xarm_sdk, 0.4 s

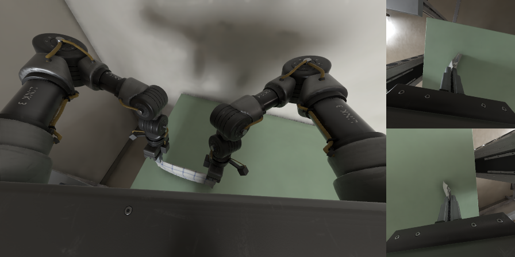R 244 -65 948, -27 7 -96, -92 26 28, 3. L 309 160 947, -26 7 -96, 92 -27 -27, 3. Base. Head 3 58. Camera 118 4 1512, 53 3 -85, 5 -100 0
right.set_servo_cartesian([244.0, -65.4, 947.7, 163.9, -0.1, -105.8])
right.set_gripper_position(19)
left.set_servo_cartesian([308.7, 160.2, 946.5, -164.2, 0.2, 74.0])
left.set_gripper_position(20)
base.move(0.0, 0.0, 0.0)
head.move(2.9, 58.0)

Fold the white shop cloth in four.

right.set_servo_cartesian([283.8, -77.0, 914.8, 158.9, 0.0, -105.8])
right.set_gripper_position(1)
left.set_servo_cartesian([347.9, 148.0, 913.7, -159.3, 0.0, 74.1])
left.set_gripper_position(34)
base.move(0.1, 0.0, 0.0)
head.move(2.8, 58.0)
